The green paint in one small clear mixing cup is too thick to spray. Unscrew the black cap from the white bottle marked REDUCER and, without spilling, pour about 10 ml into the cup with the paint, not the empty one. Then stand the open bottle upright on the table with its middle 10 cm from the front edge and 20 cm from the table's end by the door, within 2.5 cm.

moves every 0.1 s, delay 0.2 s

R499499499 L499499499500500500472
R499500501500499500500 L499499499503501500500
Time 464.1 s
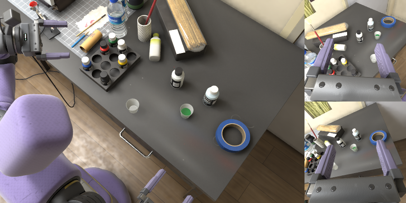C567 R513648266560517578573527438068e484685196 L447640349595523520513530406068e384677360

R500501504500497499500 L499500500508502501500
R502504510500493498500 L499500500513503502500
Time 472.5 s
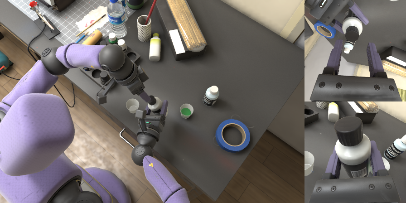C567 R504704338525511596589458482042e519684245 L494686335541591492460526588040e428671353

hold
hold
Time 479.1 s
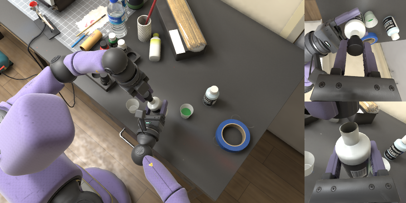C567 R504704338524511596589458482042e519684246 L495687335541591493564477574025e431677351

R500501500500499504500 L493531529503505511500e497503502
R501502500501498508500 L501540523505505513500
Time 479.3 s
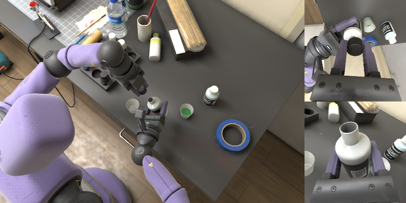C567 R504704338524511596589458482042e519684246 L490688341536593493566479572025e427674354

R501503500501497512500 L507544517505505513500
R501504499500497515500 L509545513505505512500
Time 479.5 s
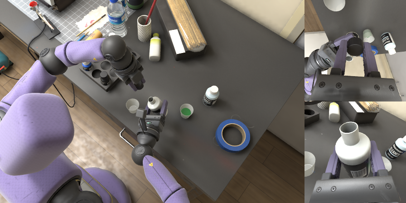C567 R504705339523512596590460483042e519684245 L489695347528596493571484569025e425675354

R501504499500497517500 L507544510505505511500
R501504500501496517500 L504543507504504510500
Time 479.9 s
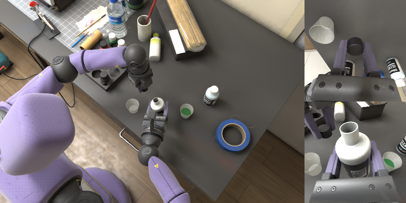C567 R505707339516517597597482487042e519684242 L492714354508600497578495563025e433679349

R501504500500496517500 L498520500
R502504500501497517500 L498511499
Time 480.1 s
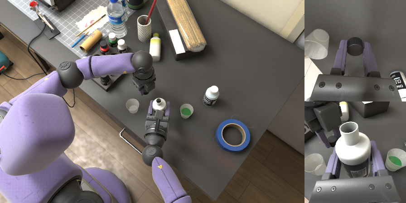C567 R506708339510518598599495490042e518685241 L493724355502600499579500561025e436682346

R502504500501497517500 L498505499
R502505500501496517500
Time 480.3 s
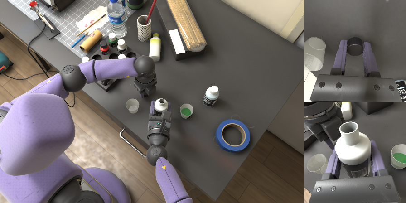C567 R506709339505520598599508494042e518685240 L493728356500600500580500560025e437684345

R503505500501496517500 L498500499500501500517
R503505500500496517500
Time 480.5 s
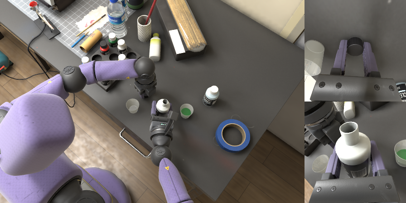C567 R507710339500520598598521496042e518687239 L493730356500600500580500560025e437684345

R503505501500496517500 L497499498500500500500
R504505501501497517500
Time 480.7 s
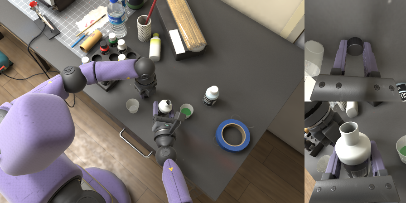C567 R508712339494519598594534499042e517689238 L493730356500600500580500560025e438684345

R504504500501497516500
R504504500501497515500
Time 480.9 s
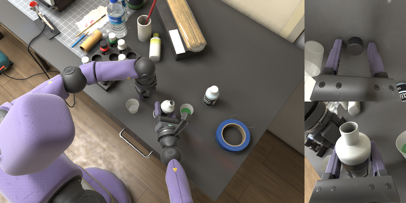C567 R509713339488519597588547502042e517691238 L493730356500600500580500560042e438684345

R503504500501497514500
R501503500500498510500
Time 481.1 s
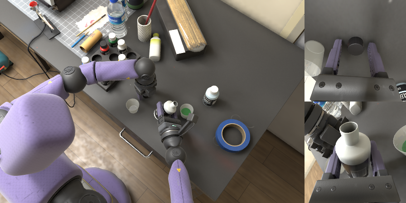C567 R511715340482516597580560505042e515695238 L493730356500600500580500560042e437684345

R500501500500499505500
R500499500500499502500
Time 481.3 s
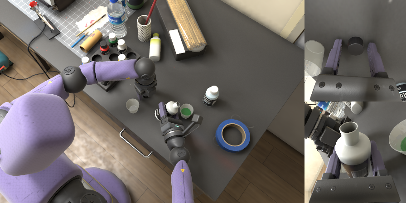C567 R511716340479514597575566506042e515696239 L493730356500600500580500560042e437684345

R499499500
hold
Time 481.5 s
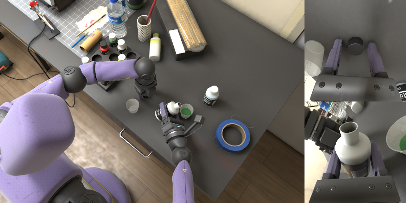C567 R512716340478514596571570507042e515697239 L493730356500600500580500560042e437684345

hold
hold
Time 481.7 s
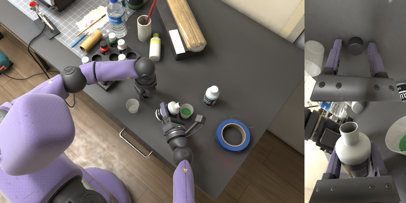C567 R512716340477514596571570507042e515697239 L493730356500600500580500560042e437684345

hold
hold
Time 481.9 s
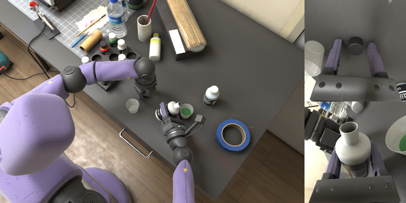C567 R512716340477514596571570507042e515697239 L493730356500600500580500560042e437684345

L497499499
hold
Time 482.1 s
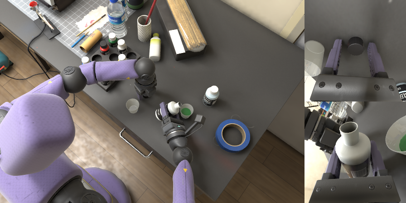C567 R512716340477514596571570507042e515697239 L493730356500600500580500560042e437684345

hold
R499500499498500505500 L497493499501500499500
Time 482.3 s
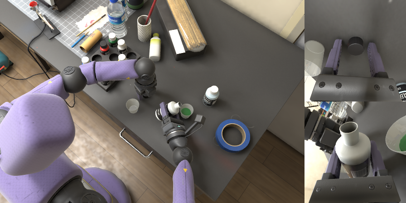C567 R512716340477514596571570507042e515697239 L493730356500600500580500560042e437684345

R499500499496501509500 L498484499502500498500
R500500500495502511500 L498471500503500496500
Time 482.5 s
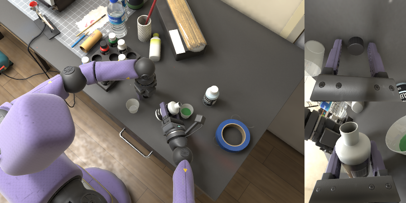C567 R512716340477514596571570507042e515697239 L493730356500600500580500560042e437684345

R502500500495502512500 L498460500505500494500
R503500500495502513500 L496453501506500492500
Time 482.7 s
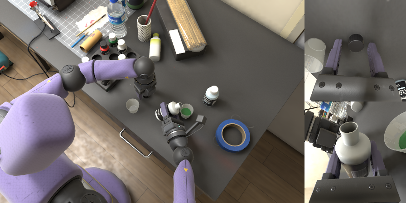C567 R512716340477515596566575504042e515696239 L493727356501600502580498560042e437683346

R503499500495502513500 L491451502507500491500
R503498500495502512500 L478457504508500491500
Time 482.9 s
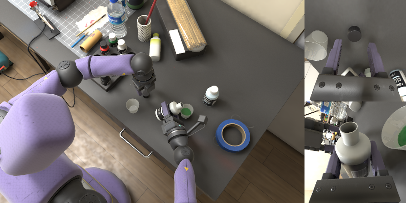C567 R513717340476518596557582499042e516694240 L493716356507600507580490559042e433677349

R502498500496501511500 L464466507508500491500e462486523
R501497500496501510500 L454476508507500492500
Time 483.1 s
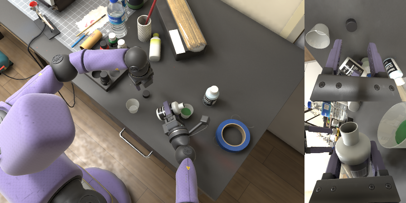C567 R514717340476519595550586496042e517693241 L492707356512599512579483559042e431675351

R501497500497501509500 L450484508506500493500
R501498499498501508500 L453488508505500494500
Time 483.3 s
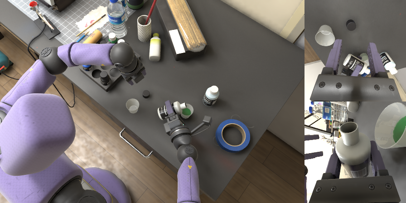C567 R515716340475520595543590492042e517691241 L485700357519596518578474557042e422672356

R500498499499500506500 L458491507505500495500
R499498500499500504500 L469493505504500496500
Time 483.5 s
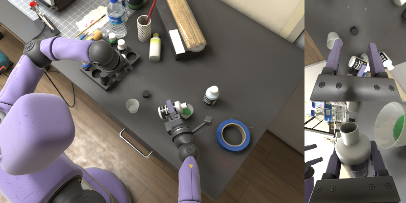C567 R515716340474521594536593489042e518690242 L474696359524594524576466556042e411671360

R499499500500500503500 L480496503502500498500
R500499500500500502500 L490498501
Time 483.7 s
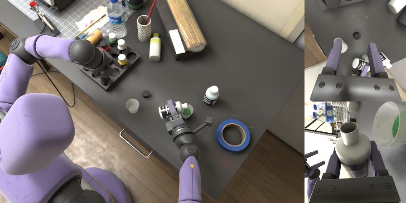C567 R515716340473521594531594488042e518690242 L465694360529592528574461554042e401672361

R499499499
hold
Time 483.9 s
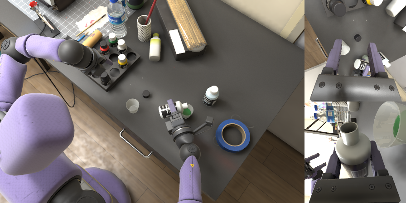C567 R515716340473520594529595488042e518690242 L460693361530591529573458553042e396672361

hold
hold
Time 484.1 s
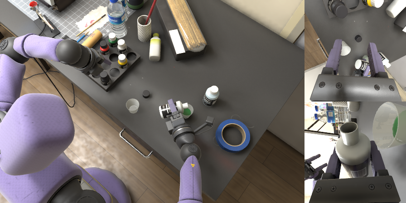C567 R515716340473521594528595487042e518690242 L459693361530591529573458553042e396672361

hold
L499500500
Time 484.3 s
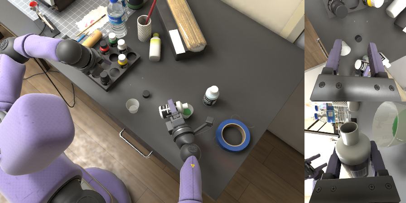C567 R515716340473520594528595487042e518690242 L460693361530591529574458553042e396672361

L500500500
hold
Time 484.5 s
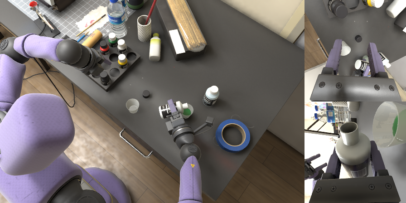C567 R515716340473521594528595487042e518690242 L459693361530591529574458554042e396672361

hold
hold
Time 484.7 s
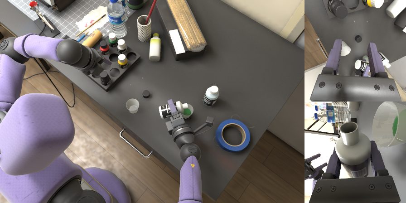C567 R515716340473521594528595487042e518690242 L460693361530591529574458554042e396672361

hold
R499499500500500503500
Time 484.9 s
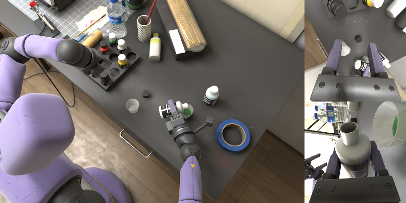C567 R515716340473521594528595487042e518690242 L460693361530591529574458554042e396672361

R499498500499500505500
hold
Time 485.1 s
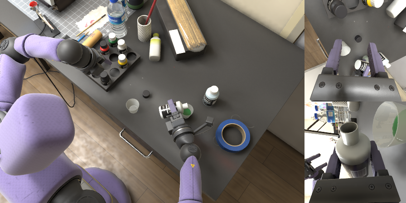C567 R515716340473521594528595487042e518690242 L460693361530591529574458554042e396672361

R498498499500500501500
hold
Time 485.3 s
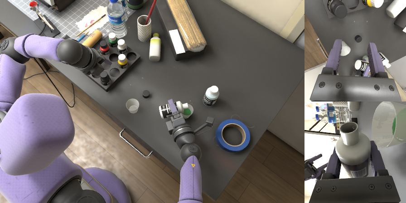C567 R515715341472520594524596487042e518690242 L460693361530591529574458554042e396672361

hold
hold
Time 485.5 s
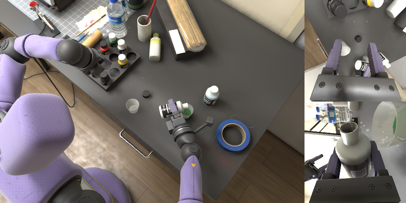C567 R515715340472520594524596487042e518690242 L460693361530591529574458554042e396672361

R499499500500500501500
R499499500500500503500
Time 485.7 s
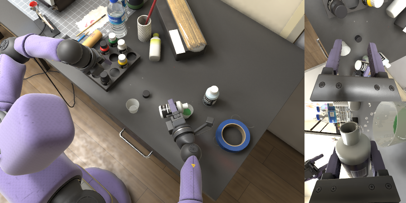C567 R515715340472520594524596487042e518690242 L460693361530591529574458554042e396672361

hold
hold
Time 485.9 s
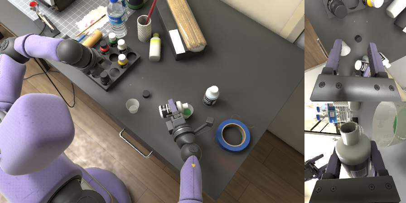C567 R515715340471520594523596487042e518690242 L460693361530591529574458554042e396672361

hold
hold
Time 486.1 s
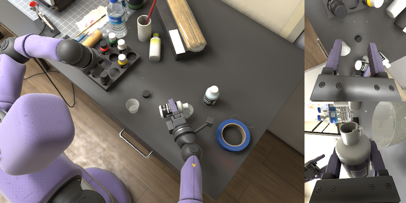C567 R515715341471519594521597486042e518690243 L460693361530591529574458554042e396672361

R499498499499500502500
R498498499499500505500
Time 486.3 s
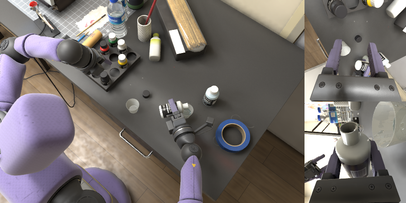C567 R515715341471519594521597486042e518690243 L460693361530591529574458554042e396672361

hold
hold
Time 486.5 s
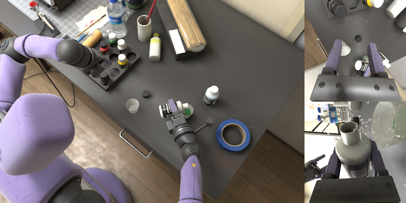C567 R515715340471520594520597486042e518690243 L460693361530591529574458554042e396672361

hold
hold
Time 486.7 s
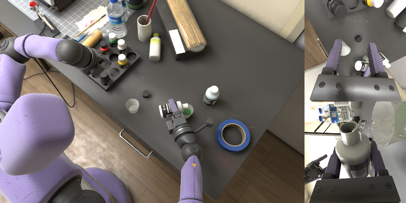C567 R515715340470519593517598485042e518690243 L460693361530591529574458554042e396672361

R499498499500500501500
R499498499500500502500
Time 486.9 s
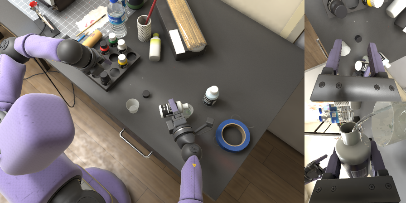C567 R515715340470519593517598485042e518690243 L460693361530591529574458554042e396672361

R499499499500500502500
hold
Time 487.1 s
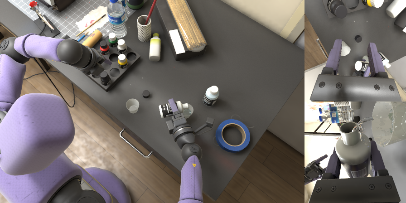C567 R515715340470519593516598485042e518690243 L460693361530591529574458554042e396672361

hold
hold
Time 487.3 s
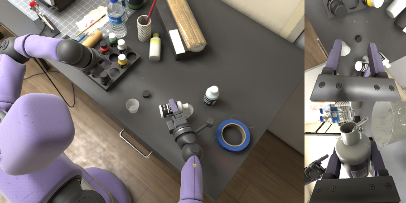C567 R515715340470519593514598485042e518690243 L460693361530591529574458554042e396672361

hold
hold
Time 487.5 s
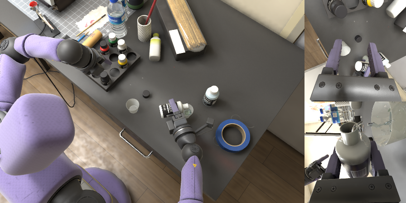C567 R515715340470518593514598485042e518690243 L460693361530591529574458554042e396672361

hold
R499500500501500493500
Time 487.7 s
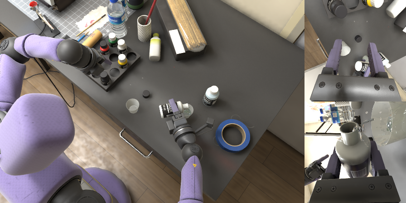C567 R515715340470518593514598485042e518690243 L460693361530591529574458554042e396672361

R499501500502500486500
R498502499502500484500
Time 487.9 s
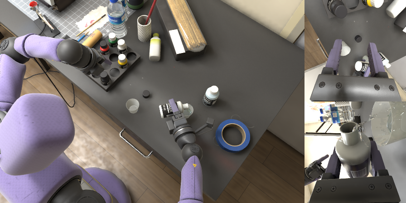C567 R515715340470518593514598485042e518690243 L460693361530591529574458554042e396672361

R497502499503500483500
R496502499505499483500
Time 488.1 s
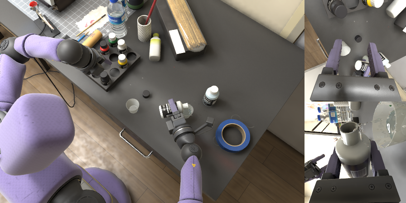C567 R515715340472520594524596487042e518690242 L460693361530591529574458554042e396672361

R494502499505498485500
R494501499505499488500
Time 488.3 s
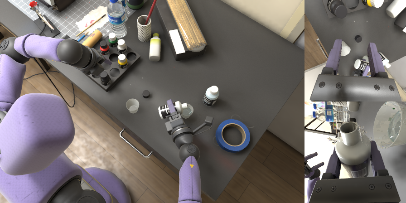C567 R515716340474521594536593490042e517691242 L460693361530591529574458554042e396672361

R495500499504499491500
R497499499502499495500
